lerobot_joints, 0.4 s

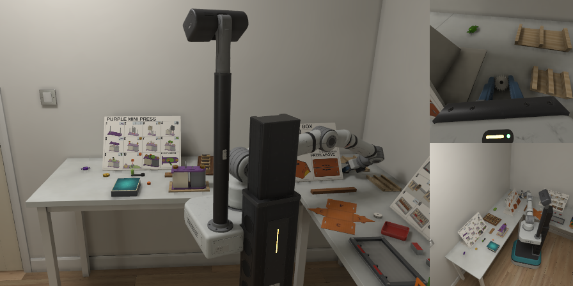R joints 85 77 38 54 71 72, 297 -743 17, 77 1 -64, 2 -100 1, 30. Torso joints 443. Base. Camera -1053 567 711, 88 -36 -30, -37 -93 1
{"j1.pos": 84.9, "j2.pos": 77.2, "j3.pos": 38.2, "j4.pos": 53.9, "j5.pos": 71.0, "j6.pos": 71.8, "grip.pos": 28, "t1.pos": 443.4, "forward.pos": 0.0, "left.pos": 0.0, "turn_left.pos": 0.0}

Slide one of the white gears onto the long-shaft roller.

{"j1.pos": 85.1, "j2.pos": 76.1, "j3.pos": 39.1, "j4.pos": 53.8, "j5.pos": 71.3, "j6.pos": 71.8, "grip.pos": 0, "t1.pos": 443.5, "forward.pos": 0.0, "left.pos": 0.0, "turn_left.pos": 0.0}
